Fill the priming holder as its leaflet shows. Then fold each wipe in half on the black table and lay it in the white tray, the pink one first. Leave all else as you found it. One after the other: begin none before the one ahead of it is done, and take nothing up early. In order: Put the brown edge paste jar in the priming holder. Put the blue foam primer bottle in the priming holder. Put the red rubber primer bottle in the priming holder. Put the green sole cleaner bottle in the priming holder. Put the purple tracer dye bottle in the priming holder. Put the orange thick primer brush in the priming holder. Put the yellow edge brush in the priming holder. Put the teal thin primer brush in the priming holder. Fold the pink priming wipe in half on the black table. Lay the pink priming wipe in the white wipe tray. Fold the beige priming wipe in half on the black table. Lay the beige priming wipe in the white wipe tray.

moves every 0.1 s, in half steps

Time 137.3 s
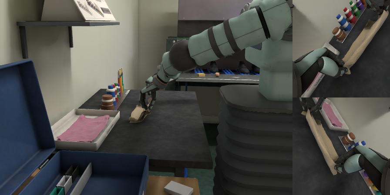C515 R510585582496600499403496475000t514533605i520543606m503541604e604531602 L504585531497600501593503464000t513466604i516454605m504455604e530523449

R474436502496506520500 L473436500507500519500
R468422502496508524500 L467422501510500524500e480466490
R465414502495508527500 L464416500511500526500e479462488
R464414500495506527500 L462416496510500524500e481466485
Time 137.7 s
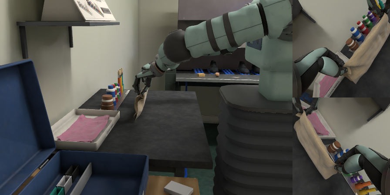C515 R501569583478598496404478481000t514533605i520543606m503541604e605528604 L496569531480598508591522464000t513466604i516454605m504455604e526516446

R462420485494506525500 L458420483510500524500e480468472
R459428467495506522500 L458428465509500522500
R461446443497506517500 L460448442505500515500
R465466424498504510500 L462468423504500509500
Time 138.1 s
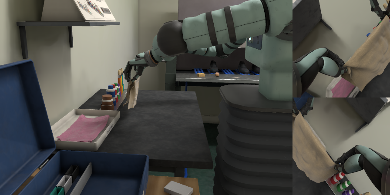C515 R492555574465593495408464486000t514533605i520543606m503542604e600531601 L486555522466593513587536466000t513466603i516453605m504455604e521510436

R468482413498502505500 L468484411e482484418
R473492409499500503500 L472494407e486482418
R475496408 L473496409e493486419
R476498409 L472498411498500501500e500488418
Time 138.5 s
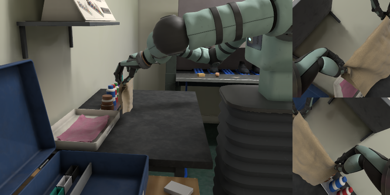C515 R485554554463593494408463486000t514533605i520543606m503542604e588540592 L479554502465593514586537466000t513466603i516453605m504455604e518507417

R470498412501500502500 L468498413e504486422
R462498414499500503500 L459500416501500502500e508486429
R450498424498500505500 L445500424503500505500e509488442
R437500435500500509500 L433498437504502507500e508492458
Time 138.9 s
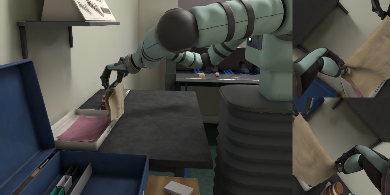C515 R477554538461592494409461487000t514533605i520543606m503542604e576546580 L470555487463592514585539466000t513466603i516453605m504455604e520504401

R426500449499502512500 L424500450503502510500e506496475
R420500464497502513500 L417502463503502512500e503502492
R416502474498502514500 L413502473505502511500e498508510
R414504484498502514500 L415502481505502511500e497514521
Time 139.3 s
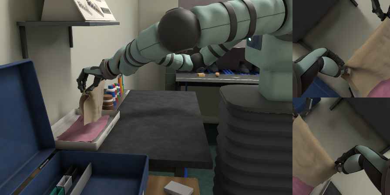C515 R456555528452588493413452488000t514533605i520543606m503542604e563545568 L448556477456588518581547466000t513466603i516453605m504455604e520504398

R415504495499502512500 L418504491503500512500e494520538
R419504502499502512500 L418504500503500512500e492522553
R420506510499500512500 L419506508505500511500e493526568
R424510513498500510500 L423508511504500509500
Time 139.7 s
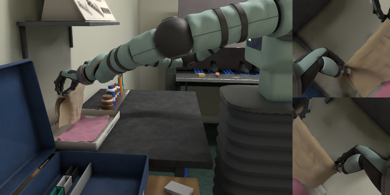C515 R437557528446584493417445489000t514533605i520543606m503542604e551537559 L429558477450584521577554467000t514466603i516453605m504455604e519508409

R444522512 L441518511
R470534510 L468534507
R498542505502500495500 L499544503498498496500
R521546501502500490500 L522546500496498491500
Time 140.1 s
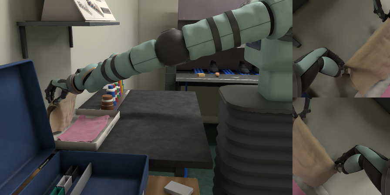C515 R431567529447585493416447489000t514533605i520543606m503542604e545531553 L423567478451585520578553466000t514465603i516453605m504455604e520514423

R538542497502502486500 L539542499494500487500
R550540493502502481500 L551542495494500483500
R553540494504500480500 L555540493493500481500
R550538493503500479500 L552540492490500480500
